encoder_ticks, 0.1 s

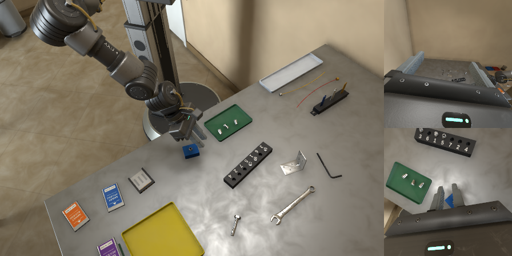R joints -6 102 -41 112 -12 -9 -82, 392 -584 79, 49 4 -87, 9 -100 0, 20. L joints 141 6 -95 136 -58 -53 5, 424 -102 547, 70 -72 -7, -72 -69 -3, 110. Torso joints 778. Camera 636 -1060 862, -30 52 -80, 92 38 -9
1977,3214,1586,3324,1907,1946,1109,20,3650,2111,967,3600,1389,1450,2107,110,778

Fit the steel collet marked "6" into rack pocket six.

1977,3234,1494,3348,1997,1911,1124,20,3649,2111,968,3598,1389,1450,2105,110,778
